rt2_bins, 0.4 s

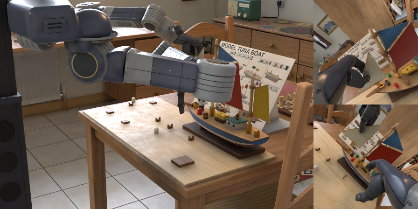R 480 -80 171, 17 5 -98, 95 25 17, 85, tips 15 -3 124, 23 97 125, 6 97 125, -10 40 66, -21 39 60. L 597 68 252, 22 -2 -97, -97 4 -22, 0, tips 15 -40 123, 24 -53 125, 6 -54 125, -10 -42 56, -22 -41 51. Base. Camera -359 -1230 651, 50 81 -32, 85 -52 -1

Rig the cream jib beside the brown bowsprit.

0 128 127 128 128 128 128 30 128 128 128 128 128 128 128 128 128 128 128 128 128 128 128 138 127 110 131 134 139 254 128 128 128 128 128 128 128 128 128 128 128 128 128 128 128 128 128 128
